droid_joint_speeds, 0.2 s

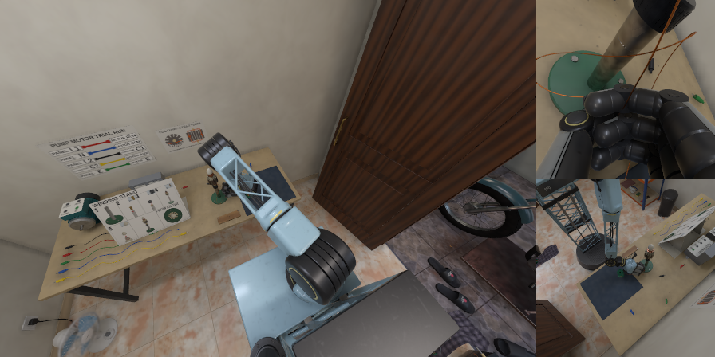R joints -17 81 -21 96 -41 -64 75, 812 147 35, 58 57 -58, 81 -33 49, 0, tips 0 9 159, 30 -25 123, 0 -18 120, -30 -25 119. Torso joints 750. Base. Camera 9 171 1092, 57 -26 -78, -42 -91 0

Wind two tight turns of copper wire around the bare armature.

[0.10, 0.05, -0.33, -0.38, -0.93, -0.24, -0.08, 1.00, 0.000, 0.000, 0.000, 0.000, 0.000, 0.000, 0.000, 0.000, 0.000, 0.000, 0.000, 0.000, 0.000, 0.000, 0.000, 0.00]
